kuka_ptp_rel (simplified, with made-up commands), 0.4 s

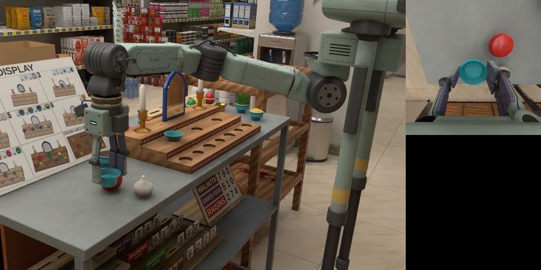R joints -36 104 -94 53 -77 95 90, 523 595 83, 0 0 -100, 0 -100 0, 55. Torso joints 610. Base. Camera -90 1286 475, 46 -83 -31, -87 -50 5

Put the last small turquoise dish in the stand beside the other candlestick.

PTP_REL {A1 17.34, A2 4.63, A3 4.01, A4 25.03, A5 4.69, A6 -1.65, A7 8.13}
GRIP(50.7)
SET_torso({t1 1.6})
